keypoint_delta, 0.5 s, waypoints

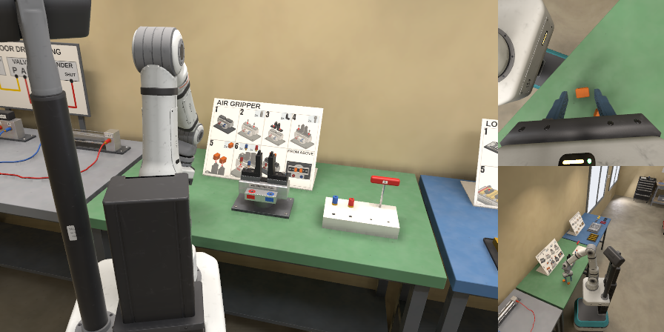R -232 622 1049, -27 94 -19, -56 1 83, 50. Base. Camera 678, 1 43 90, 100 -2 0

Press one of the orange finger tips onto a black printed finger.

R495509502498500502496499501 B500500500
